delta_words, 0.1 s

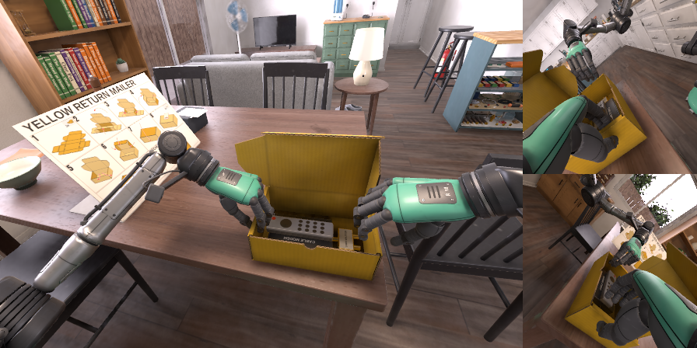R 174 337 254, -18 95 25, -95 -23 22, 38, tips 15 20 124, 21 74 126, 4 73 125, -13 74 122, -27 76 109. L -44 374 324, 24 97 -6, -93 25 29, 3, tips 15 -39 123, 20 -57 125, 5 -57 125, -10 -43 56, -22 -41 51. Base. Head 18 22. Camera 1187, -5 60 80, 100 8 0

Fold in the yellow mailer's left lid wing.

R left 1 down 2 away 3 tipaway 0 open 1t500500500i500500500m500500500r500500500l500500500 L right 2 down 13 tipnear 1 close 3t505466481i499521491m499519490r500500500l500500500 B500500500
